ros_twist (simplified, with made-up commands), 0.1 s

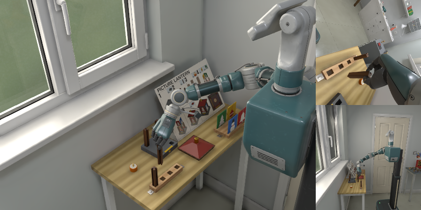R 546 -25 158, 32 12 -94, -35 94 0, 6, tips 15 33 124, 15 62 125, 7 45 62, -10 42 56, -22 42 51. Base. Camera -240 871 1192, 54 -62 -57, -77 -64 -5

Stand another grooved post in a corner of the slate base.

twist: {linear: {x: 0.026, y: -0.032, z: -0.004}, angular: {x: -0.01, y: 0.03, z: -0.81}}
gripper: {position: 0.000}
thumb: {thumb_x: 0.000, thumb_y: 0.000, thumb_z: 0.000}
index: {index_x: 0.000, index_y: 0.000, index_z: 0.000}
middle: {middle_x: 0.000, middle_y: 0.000, middle_z: 0.000}
ring: {ring_x: 0.000, ring_y: 0.000, ring_z: 0.000}
little: {little_x: 0.000, little_y: 0.000, little_z: 0.000}
cmd_vel: {linear: {x: 0.000, y: 0.000}, angular: {z: 0.00}}
